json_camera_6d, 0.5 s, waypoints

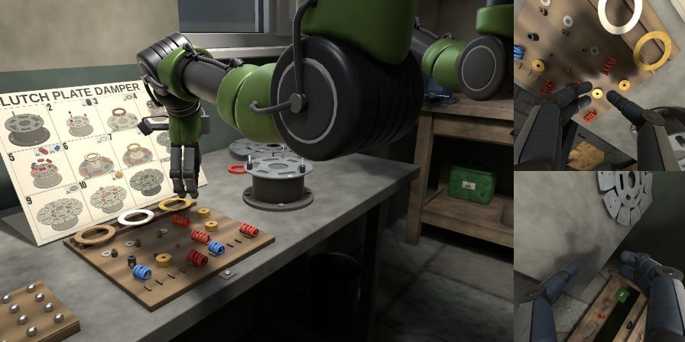R 287 -148 1048, -15 56 81, -21 -82 53, 60, tips 0 -39 145, 12 38 146, -12 38 146. L -124 29 730, 1 96 30, 9 -30 95, 20, tips 0 19 145, 12 -18 146, -12 -19 147. Base. Camera 347, -1 -95 -32
{"right": {"position": [0.287, -0.148, 1.048], "rotation": [-0.967, 0.090, -0.237, -0.206, -0.823, 0.529], "gripper": 0.060, "thumb": [0.000, -0.039, 0.145], "index": [0.012, 0.038, 0.146], "middle": [-0.012, 0.038, 0.146]}, "left": {"position": [-0.124, 0.029, 0.730], "rotation": [-0.996, -0.013, 0.091, 0.091, -0.296, 0.951], "gripper": 0.020, "thumb": [0.000, 0.019, 0.145], "index": [0.012, -0.018, 0.146], "middle": [-0.012, -0.019, 0.147]}, "base": [0.000, 0.000, 0.000]}

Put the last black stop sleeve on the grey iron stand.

{"right": {"position": [0.286, -0.148, 1.048], "rotation": [-0.967, 0.090, -0.236, -0.206, -0.824, 0.528], "gripper": 0.061, "thumb": [0.000, -0.040, 0.145], "index": [0.012, 0.038, 0.146], "middle": [-0.012, 0.038, 0.146]}, "left": {"position": [-0.204, 0.112, 0.628], "rotation": [-0.923, 0.134, -0.360, -0.384, -0.287, 0.878], "gripper": 0.021, "thumb": [0.000, 0.018, 0.145], "index": [0.012, -0.019, 0.147], "middle": [-0.012, -0.019, 0.147]}, "base": [0.000, 0.000, 0.000]}
